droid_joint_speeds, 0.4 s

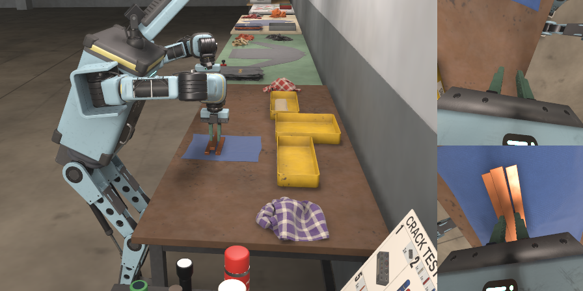R joints 122 14 -106 105 -87 74 0, 419 -10 41, -1 0 -100, 100 0 -1, 20. L joints 120 69 -79 136 101 -99 -22, 351 281 164, 1 0 -100, -100 0 -1, 27. Torso joints 417. Base. Camera 661 -1750 701, -12 92 -37, 99 12 -1

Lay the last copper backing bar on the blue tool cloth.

[-0.01, -0.01, -0.02, 0.00, -0.04, 0.00, 0.02, 1.00, 0.00, 0.00, 0.00, 0.00, 0.00, 0.00, 0.00, 0.76, 0.000, 0.000, 0.000, 0.000]
